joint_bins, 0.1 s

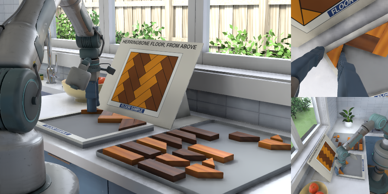R joints -54 47 75 0 55 -95, 431 550 37, 3 4 -100, -52 -85 -5, 43. Torso joints 196. Base. Camera -115 -853 379, 47 86 -20, 88 -48 -1

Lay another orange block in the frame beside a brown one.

128 125 129 128 130 130 123 128 128 128 128
